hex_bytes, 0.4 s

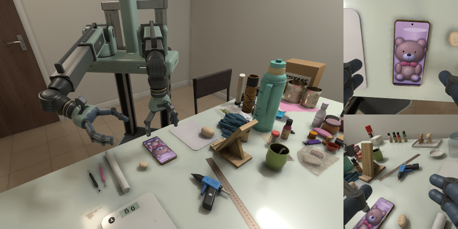R -189 340 497, 92 32 -25, -32 21 -92, 79, tips 0 -49 146, 12 47 147, -12 47 147. L -52 428 627, 2 100 1, -82 2 -57, 106, tips 0 62 145, 12 -61 147, -12 -61 147. Camera 546, -1 51 86, 100 3 0

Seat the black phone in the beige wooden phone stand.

80683E8107E285F8DE5D68008008008008008008008008007E1862822800800800278800800800800800800800800800
